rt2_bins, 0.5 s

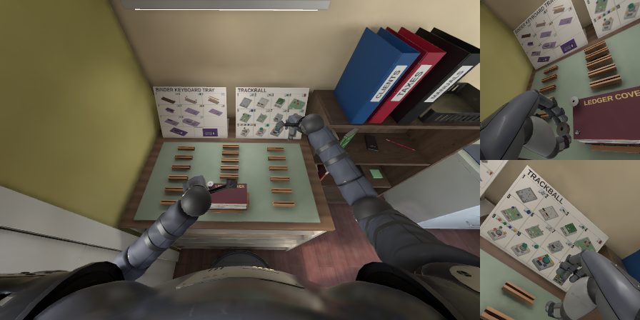R 673 -232 170, 17 0 -99, 99 -2 17, 48, tips 15 15 125, 21 78 125, 4 78 125, -13 79 122, -28 81 109. L 372 136 141, 0 0 -100, -91 -41 0, 20, tips 15 -27 124, 24 -60 125, 6 -64 126, -10 -40 64, -22 -39 58. Base. Head 0 54. Camera 123 0 716, 58 0 -81, 0 -100 0

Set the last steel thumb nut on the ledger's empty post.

0 128 128 128 128 128 128 128 128 128 128 128 128 128 128 128 128 128 128 128 128 128 128 129 124 122 128 128 128 245 128 124 127 128 129 128 128 130 127 128 128 127 128 128 127 128 128 128 128 128
